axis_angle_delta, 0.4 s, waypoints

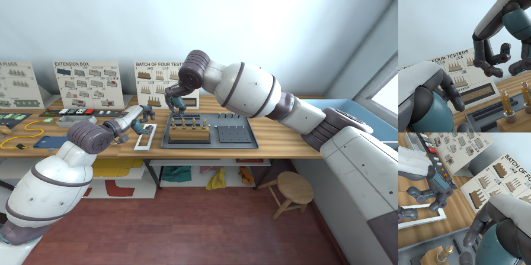R 726 105 174, 1 1 -100, 77 64 1, 1, tips 24 42 133, 27 73 136, 9 54 89. L 703 219 134, 45 -40 -80, -85 7 -51, 10, tips 24 -36 133, 26 -80 135, 9 -54 92. Base. Head 0 45. Camera 231 1 545, 71 0 -71, 0 -100 0

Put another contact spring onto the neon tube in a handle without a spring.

right position: 2.5 -14.5 0.6; rotation: 0.35 0.93 -0.07 0.2; gripper: 0.4; thumb: 0.0 -0.1 -0.1; index: 0.0 0.3 -0.1; middle: 0.0 0.0 0.3
left position: 0.0 -0.1 0.0; rotation: 0.96 0.12 0.25 0.1; thumb: 0.0 0.0 0.0; middle: -0.1 0.0 0.0
base: 0.0 0.0 0.0
